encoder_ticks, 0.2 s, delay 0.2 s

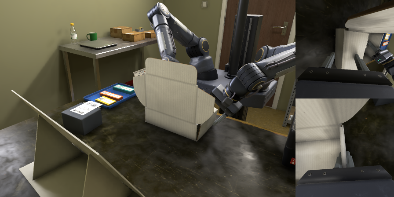R joints 7 48 25 101 -92 37 78, 582 -118 24, 51 1 -86, 3 -100 0, 9. L joints 33 56 52 79 -31 60 20, 561 129 80, 2 -56 -83, 3 -83 56, 64. Torso joints 540. Base. Camera 1313 444 515, -70 -58 -42, -63 77 -1
2131,2598,2329,3196,1002,2466,2932,9,2423,2681,2645,2952,1693,2736,2281,64,540,0,0,2048

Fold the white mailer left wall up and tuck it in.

2127,2606,2318,3198,963,2458,2973,6,2261,2621,2513,2994,1564,2686,2450,44,539,0,0,2048
